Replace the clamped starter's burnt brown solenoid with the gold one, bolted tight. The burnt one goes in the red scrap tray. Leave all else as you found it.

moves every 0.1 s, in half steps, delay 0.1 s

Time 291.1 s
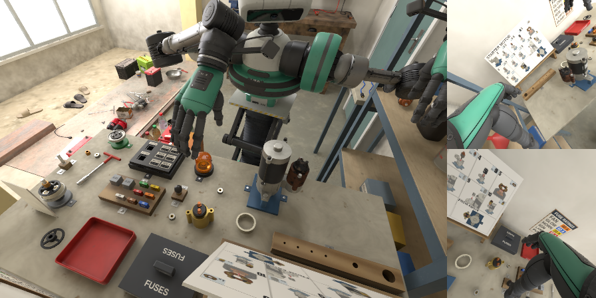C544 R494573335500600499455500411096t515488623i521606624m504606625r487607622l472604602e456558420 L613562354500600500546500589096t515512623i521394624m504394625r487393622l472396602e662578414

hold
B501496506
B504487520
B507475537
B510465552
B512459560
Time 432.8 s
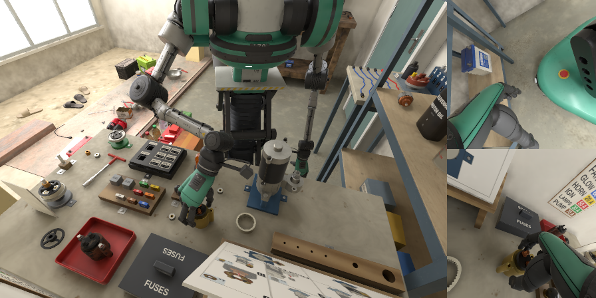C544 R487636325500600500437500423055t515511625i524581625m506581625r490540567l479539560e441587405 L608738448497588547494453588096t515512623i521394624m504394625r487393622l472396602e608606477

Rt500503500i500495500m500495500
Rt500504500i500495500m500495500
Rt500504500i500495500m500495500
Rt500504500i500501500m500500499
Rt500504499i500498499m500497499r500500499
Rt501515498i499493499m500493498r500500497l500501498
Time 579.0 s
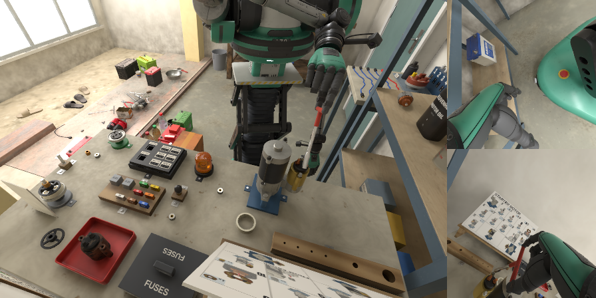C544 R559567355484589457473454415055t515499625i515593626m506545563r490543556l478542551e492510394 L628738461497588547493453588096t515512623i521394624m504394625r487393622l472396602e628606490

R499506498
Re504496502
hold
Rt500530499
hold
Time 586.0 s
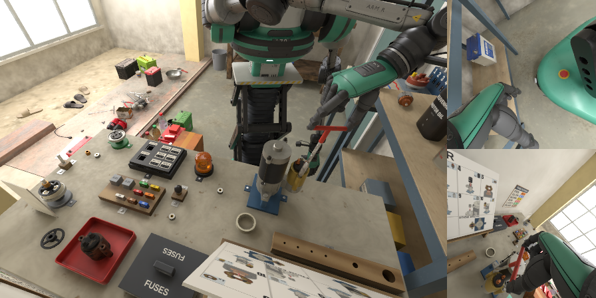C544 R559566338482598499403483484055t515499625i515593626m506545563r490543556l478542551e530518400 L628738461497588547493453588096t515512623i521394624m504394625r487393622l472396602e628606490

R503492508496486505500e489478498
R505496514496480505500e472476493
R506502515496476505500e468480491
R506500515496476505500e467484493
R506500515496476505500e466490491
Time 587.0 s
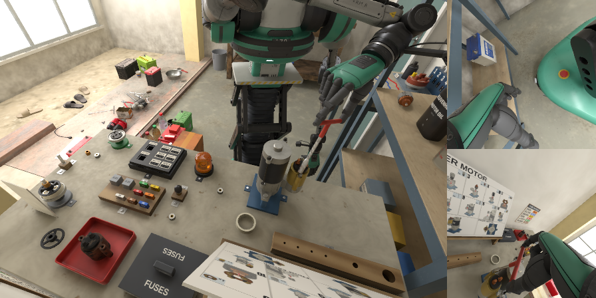C544 R561566344477596484417472451055t516499625i515593626m506545563r490543556l478542551e515512396 L628738461497588547493453588096t515512623i521394624m504394625r487393622l472396602e628606490

R501502514496476505500t500530499e472506489
R501502514496476505500e473506491
R499502516496476505500e476492498
R500502517496476505500e483474508
R499500516494478505500e483474508
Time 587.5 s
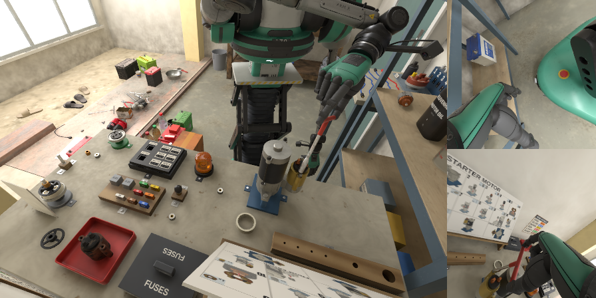C544 R561567348477594475432466435055t515499625i515593626m506545563r490543556l478542551e508510395 L628738461497588547493453588096t515512623i521394624m504394625r487393622l472396602e628606490

R499502516494478505500e481480504
R496504515496476505500
R495502514496476505500
R495502514496476505500
R496502515496476505500
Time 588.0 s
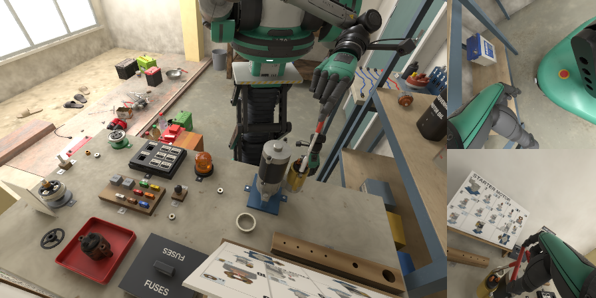C544 R560567351479592466449460424055t515499625i515593626m506545563r490543556l478542551e502506396 L628738461497588547493453588096t515512623i521394624m504394625r487393622l472396602e628605489

R495502514496476505500
R495502514495478506500
R495504514495476506500
R494504512496478505500e476484508
R495502506498486501500
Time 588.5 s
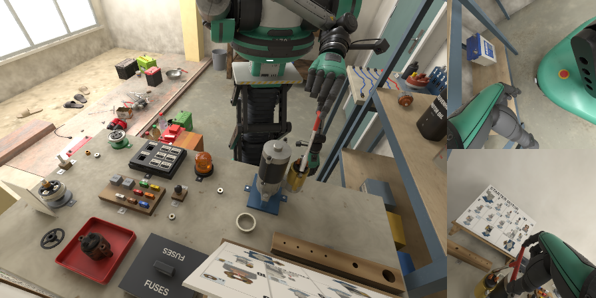C544 R559568354482589458470455416055t515499625i515593626m506545563r490543556l478542551e496503397 L628738461497588547493453588096t515512623i521394624m504394625r487393622l472396602e628606489

R498498504
hold
hold
R500500500t502530500
R499502498
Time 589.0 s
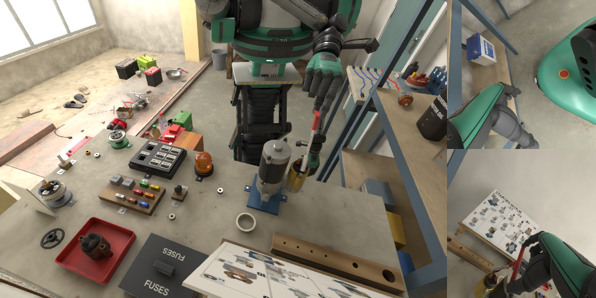C544 R559568355484589457473454415055t515499625i515593626m506545563r490543556l478542551e495503397 L628738461497588547493453588096t515512623i521394624m504394625r487393622l472396602e628606490

R498504497
R496506498
R496506498
hold
R500500500498500501500
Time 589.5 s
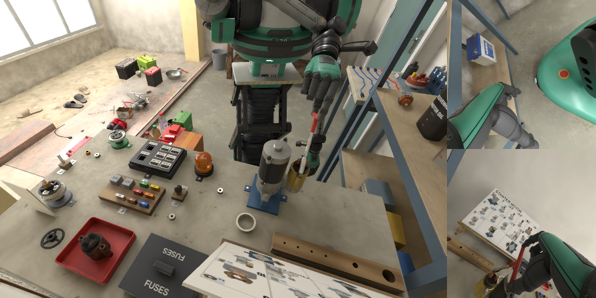C544 R558570354484589457473454415055t515499625i515593626m506545563r490543556l478542551e495503397 L628738461497588547493453588096t515512623i521394624m504394625r487393622l472396602e628606490

R500500500
hold
R500500500
hold
R499502498
hold
R500500500
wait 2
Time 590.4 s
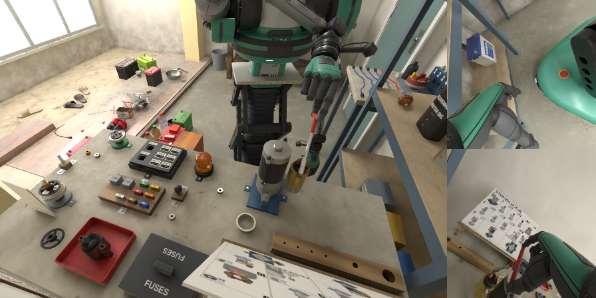C544 R558570354483589457473454415055t515499625i515593626m506545563r490543556l478542551e495504397 L628738461497588547493453588096t515512623i521394624m504394625r487393622l472396602e628606490

R499500498
R498500497502500499500
R495498494500500497500
R494498492500500497500
R495496486505500496500
R492490476515500496500
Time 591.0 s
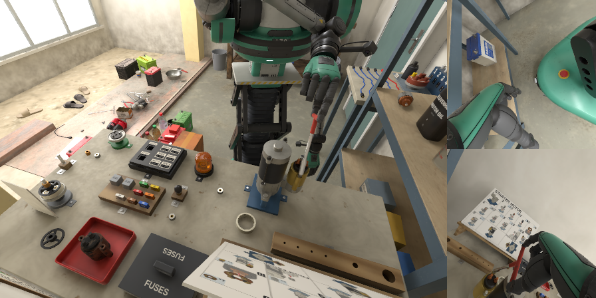C544 R557570353485590458472456415055t515499625i515593626m506545563r490543556l478542551e493504397 L628738461497588547493453588096t515512623i521394624m504394625r487393622l472396602e628606490

R489486466522500493500
R487486460524500492500
R487488460524500492500
R488492464522500493500
R491496472518500494500
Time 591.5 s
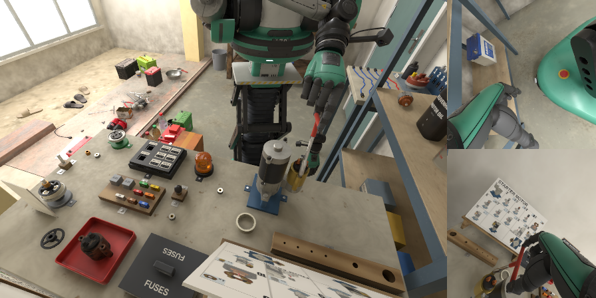C544 R555567344491598480470478407055t515499625i515593626m506545563r490543556l478542551e485506396 L628738461497588547493453588096t515512623i521394624m504394625r487393622l472396602e628606490

R495498484
hold
R500502500498500501500
R500502500
hold
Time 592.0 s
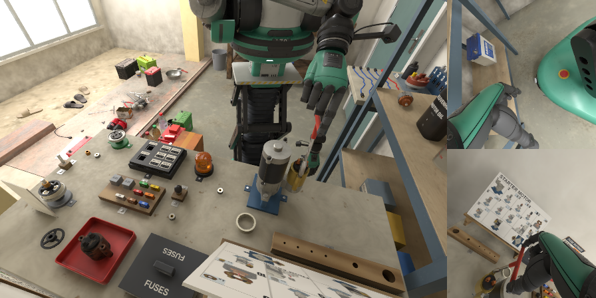C544 R554566343493598484470483406055t515499625i515593626m506545563r490543556l478542551e484507396 L628738461497588547493453588096t515512623i521394624m504394625r487393622l472396602e628606490

hold
R500500497500508500500
R505500496500520500500
R508500497500530500500
R508500497498532501500
R506500495498532501500
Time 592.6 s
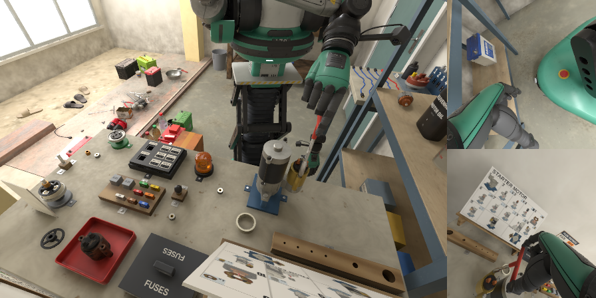C544 R555566342491599486455483412055t515499625i515593626m506545563r490543556l478542551e491508395 L628738461497588547493453588096t515512623i521394624m504394625r487393622l472396602e628606490

R506498495500532500500
R505498496500526500500
hold
hold
R498500501498500501500
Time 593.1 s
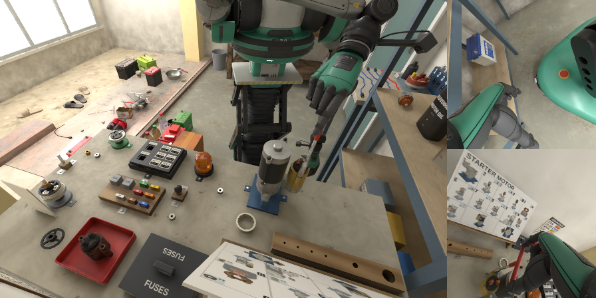C544 R556566341488599488438483423055t515499625i515593626m506545563r490543556l478542551e498510394 L628738461497588547493453588096t515512623i521394624m504394625r487393622l472396602e628606490

hold
hold
hold
R497498492503500498500
R489498486508500494500
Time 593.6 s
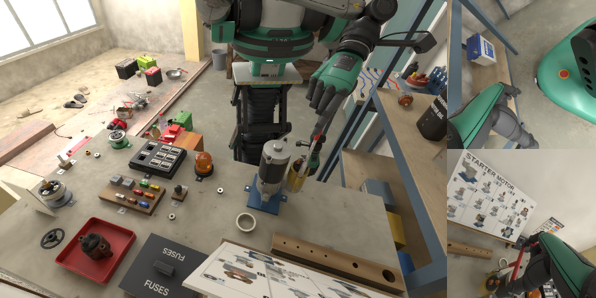C544 R556566341488599489438484423055t515499625i515593626m506545563r490543556l478542551e497510394 L628738461497588547493453588096t515512623i521394624m504394625r487393622l472396602e628606490

R484500479511500492500
R481500479512500489500
R486502481512500489500
R488502484510500493500
R493502490505500496500
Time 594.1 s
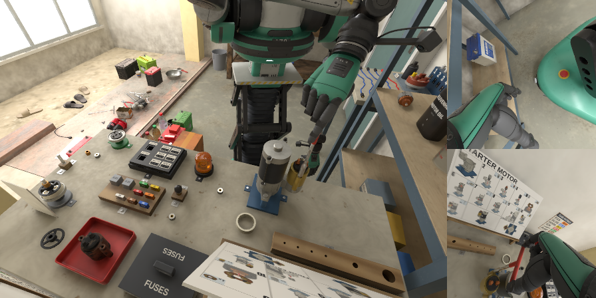C544 R553567337497600500437498422055t515499625i515593626m506545563r490543556l478542551e492512393 L628738461497588547493453588096t515512623i521394624m504394625r487393622l472396602e628606490

R496502495
R497502500500500500500
R498502501
hold
hold
Rt501523500i501478500
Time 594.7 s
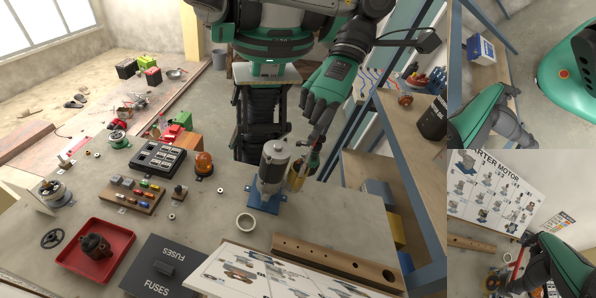C544 R552568336498600501437499422056t515498625i515593626m506545563r490543556l478542551e492513392 L628738461497588547493453588096t515512623i521394624m504394625r487393622l472396602e628606490

Rt500508501i500493501
Rt500499500i500501500
R499502498t500499500i500501500
Rt500499500i500502500
Rt500499500i500502500
Rt500495499i500507499m500500502r500499501l500499501
Rt500493498i500509498m500499506r500497503
Rt500493499m500500506r500498506l501498505
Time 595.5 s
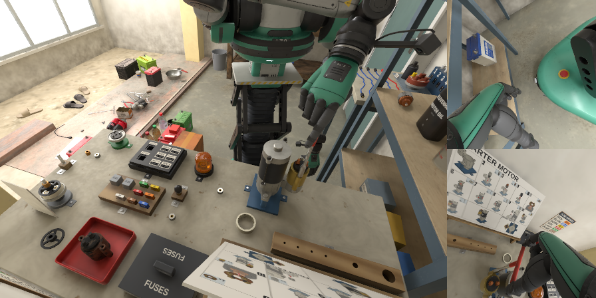C544 R552568336498600501437499422064t515494624i515600625m506545564r490542557l478541551e492513392 L628738461497588547493453588096t515512623i521394624m504394625r487393622l472396602e628606490

Rm500500506l500499503
Rm500500505l501499506
Ri500501500m500499504r500500502
Rr500500502l501499504
Rm500500502r500500502
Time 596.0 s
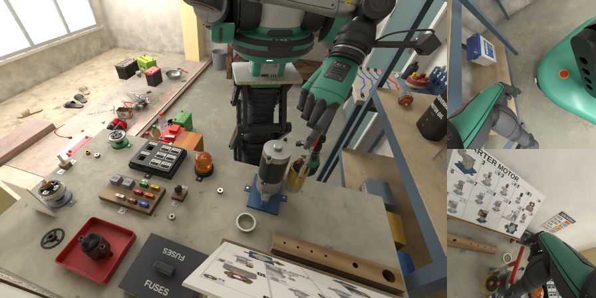C544 R552568336498600501437499422072t515488623i515606624m506544573r490540563l479539558e492513392 L628738461497588547493453588096t515512623i521394624m504394625r487393622l472396602e628606490

Rm500500501r500500502
Rr500500502
hold
hold
hold
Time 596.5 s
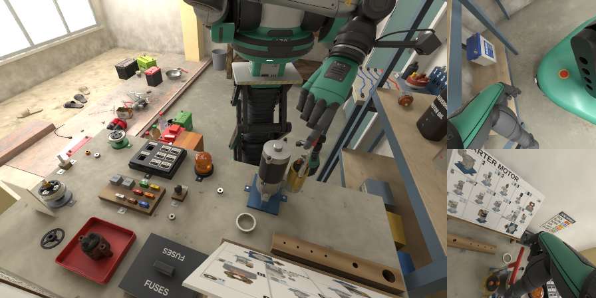C544 R552568336498600501437499422072t515488623i515606624m506543574r490540566l479539559e492513392 L628738461497588547493453588096t515512623i521394624m504394625r487393622l472396602e628606490

hold
hold
hold
hold
hold
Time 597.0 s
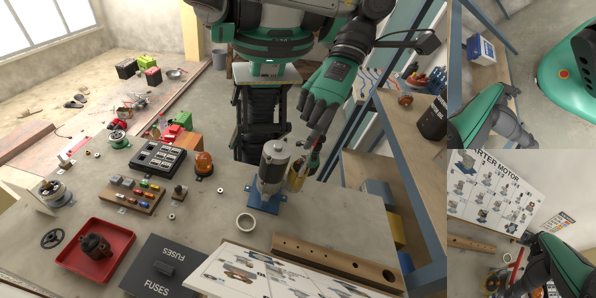C544 R552568336498600501437499422072t515488623i515606624m506543574r490540566l479539559e492513392 L628738461497588547493453588096t515512623i521394624m504394625r487393622l472396602e628606490

R504500499
R519502496499498498500
R536506495498496497500
R543510510498498497500
R531510531499498498500
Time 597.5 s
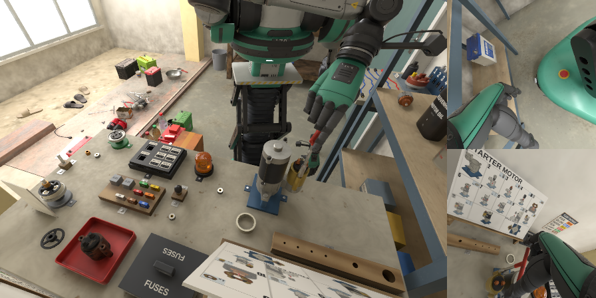C544 R558569336499600500438499421072t515488623i515606624m506543574r490540566l479539559e496514392 L628738461497588547493453588096t515512623i521394624m504394625r487393622l472396602e628606490

R487506552500490500500
R447502565500482500500e416480511
R454500575500478500500e419478516
R488500577502478499500e457484513
R529500558503478500500
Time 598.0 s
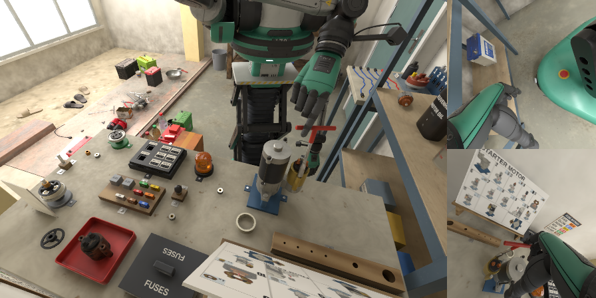C544 R553570353500600499451499413072t515488623i515606624m506543574r490540566l479539559e483511394 L628738461497588547493453588096t515512623i521394624m504394625r487393622l472396602e628606489

R554500532501478502500
R559502495501476502500
R546500465500476500500
R512498443500478500500
R479498436500478500500
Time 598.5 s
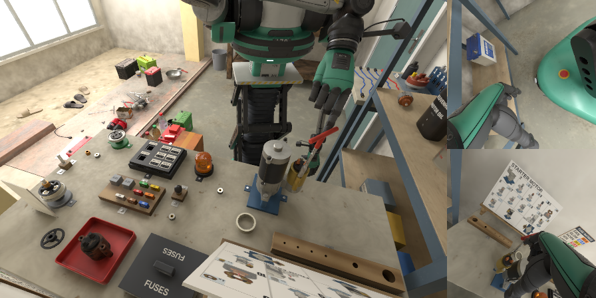C544 R564570351499600500471499404071t515488623i515605624m506543574r490540566l479539559e488512393 L628738461497588547493453588096t515512623i521394624m504394625r487393622l472396602e628606490

R446498448499476498500e440504507
R427498473499476498500
R422498509499478498500
R432500539500478500500
R460500560498478501500i500501500
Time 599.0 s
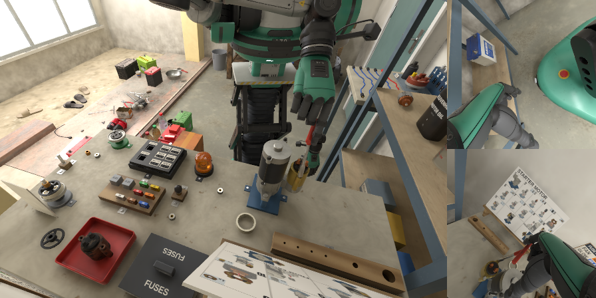C544 R547570348500600500492500400072t515488623i515606624m506543574r490540566l479539559e467514398 L628738461497588547493453588096t515512623i521394624m504394625r487393622l472396602e628606490

R494500568500478500500
R527500555501478502500e496492505
R549500531501478502500e522490493
R555500493500476500500e534500485
R547500462500478500500e530508483
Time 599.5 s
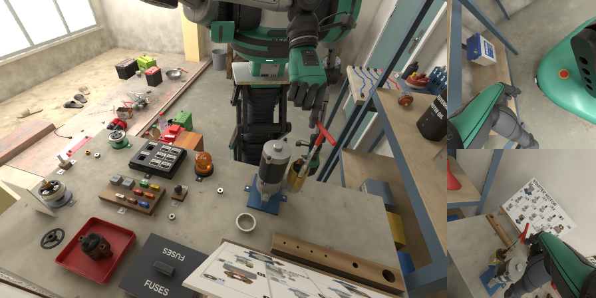C544 R553570358499600499513499401071t515488623i515605624m506543574r490540566l479539559e466513399 L628738461497588547493453588096t515512623i521394624m504394625r487393622l472396602e628606490

R518500438500478500500e510514490
R487500430500478500500e486520498
R450500440500478500500i500503499e457520513
R427496463499478498500
R420498498499476498500i500503499
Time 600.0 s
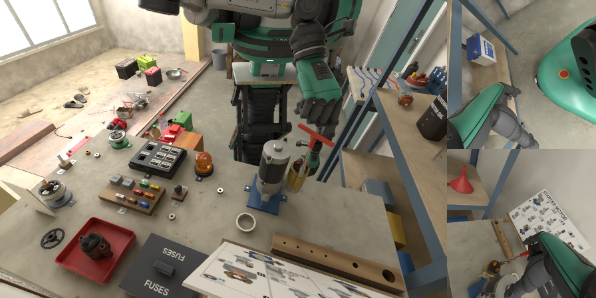C544 R548571343499600500534500406072t515488623i515606624m506543574r490540566l479539559e460518400 L628738461497588547493453588096t515512623i521394624m504394625r487393622l472396602e628606489

R429498529499476498500
R457500553500478500500
R490500563500478500500
R526500551501478502500e496494505
R549502528501478502500i499499500
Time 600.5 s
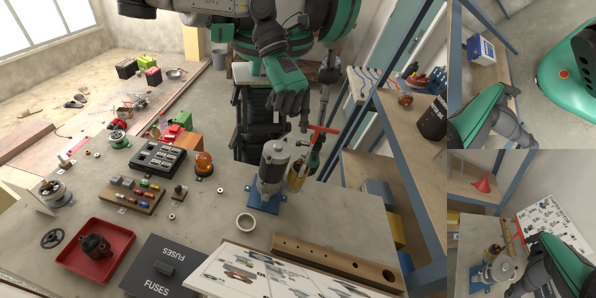C544 R540570355500600499553499415073t515488623i515608623m506543574r490540566l479539559e448521408 L628738461497588547493453588096t515512623i521394624m504394625r487393622l472396602e628606490

R558502494501478502500i500498501
R551500461500478500500
R525498433500476500500
R492500423500476500500
R458500434499478498500
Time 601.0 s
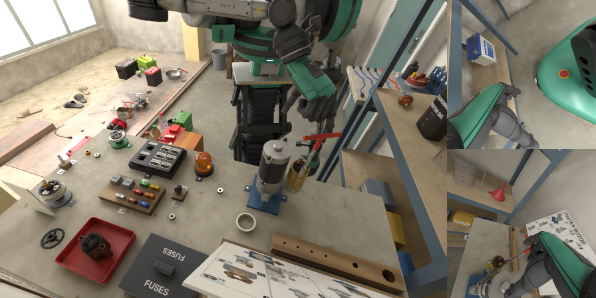C544 R549571344499600500570501429071t515488623i515605624m506543574r490540566l479539559e456523401 L628738461497588547493453588096t515512623i521394624m504394625r487393622l472396602e628606489

R433500455499478498500e471520515
R423498488497478500500e456514528
R430500520498478501500
R458500547500478500500i499500500
R489500558500478500500
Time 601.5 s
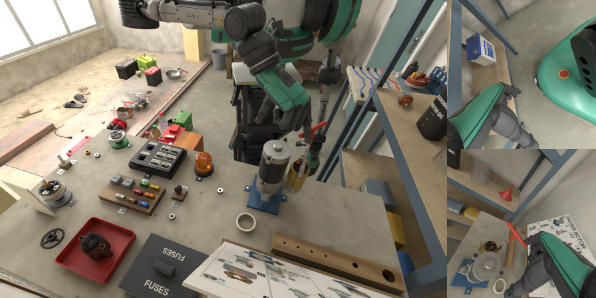C544 R533571343500600499583499445072t515488623i515606624m506543574r490540566l479539559e446527408 L628738461497588547493453588096t515512623i521394624m504394625r487393622l472396602e628606490

R525500549501478502500
R552500529501476502500
R564500492501476502500
R560502460500478500500i501500500e562496453
R533500435500478500500
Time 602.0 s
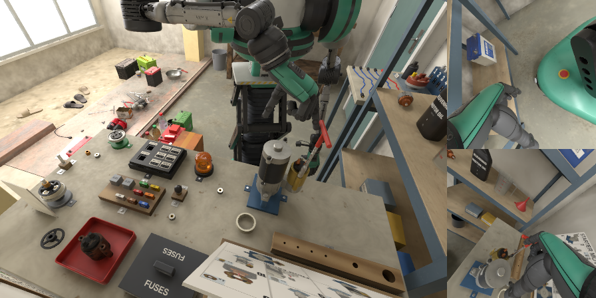C544 R544571346499600500593500464071t515488623i515605624m506543574r490540566l479539559e453528402 L628738461497588547493453588096t515512623i521394624m504394625r487393622l472396602e628606490

R501500422500478500500
R467500430500478500500
R441500449498478501500
R430500483497478500500i500501500
R434500515499478498500
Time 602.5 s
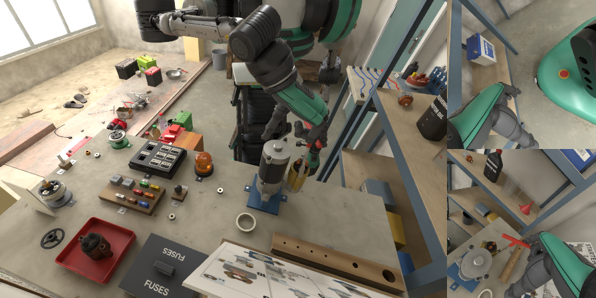C544 R536571332500600500599500485072t515488623i516607623m506543574r490540566l479539559e459532397 L628738461497588547493453588096t515512623i521394624m504394625r487393622l472396602e628606490

R459500541500478500500e463502523
R491500554500478503500i499499500
R529500548500476503500i499498500
R556502531501476502500
R568500496503478500500
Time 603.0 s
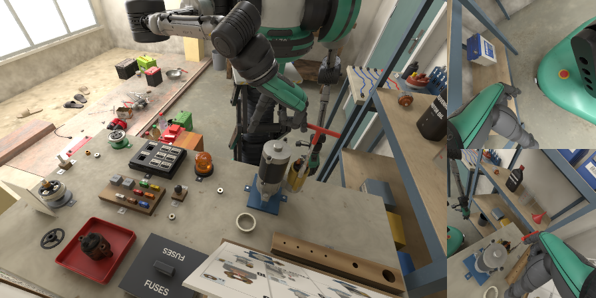C544 R536571343499600499600501506071t515488623i514605623m506543574r490540566l479539559e456533399 L628738461497588547493453588096t515512623i521394624m504394625r487393622l472396602e628606489

R565500463500478500500i501501500
R543500435500478500500
R514500422500478500500i501501500e605494466
R478502429500478500500i500499500
R450500447498478501500i499497501
